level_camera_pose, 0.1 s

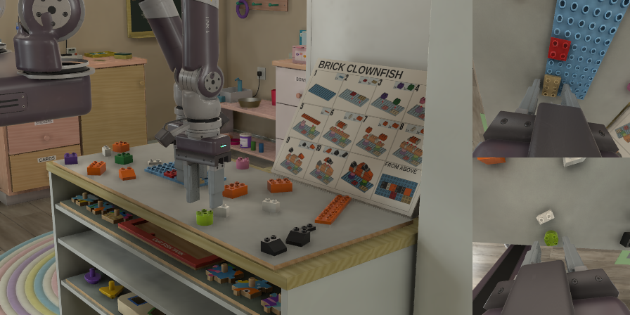R -64 413 1287, 0 100 1, 79 0 -61, 46. L -103 438 1539, 0 100 0, 76 0 65, 45. Base. Camera 472, 0 25 97, 100 1 0
R484603572500600501579500439046 L474610635500600500576500565045 B500500500

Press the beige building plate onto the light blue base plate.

L474609635500600500576500565046
